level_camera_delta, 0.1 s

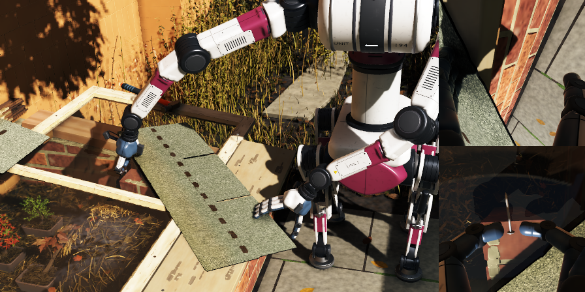R -416 988 1859, -30 93 19, 27 -11 96, 17, tips 0 -18 129, 23 103 129, 0 16 130, -23 103 129. L 112 1093 1612, -63 77 11, 77 63 -8, 126, tips 0 76 145, 23 -74 147, 0 -74 146, -23 -74 147. Camera 1243, -3 44 90, 100 7 0

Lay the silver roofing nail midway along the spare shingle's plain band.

R499510500500500500499t500499499i500500500m500500500r500500500 L501505500499500497491t500500500i500505502m500505503r500505502
